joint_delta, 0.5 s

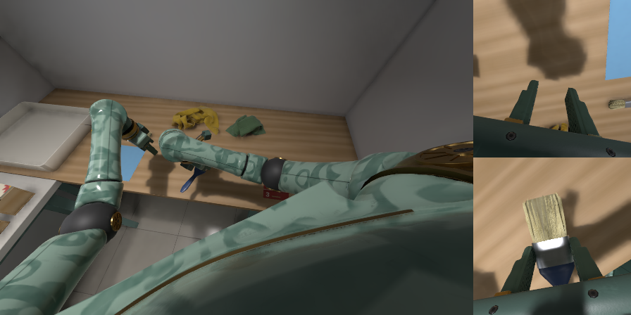R joints 36 -1 -52 84 64 -144 -17, 434 -40 102, 17 -26 -95, -84 -55 -1, 47. L joints 46 -3 -14 62 53 -121 -1, 569 131 130, 9 -11 -99, 84 55 2, 38. Torso joints 442. Base. Head -25 58. Camera 98 -28 644, 48 -22 -85, -42 -91 0

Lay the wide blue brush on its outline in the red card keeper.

R500500500499500500500490 L500500500499500501499500 B507524340
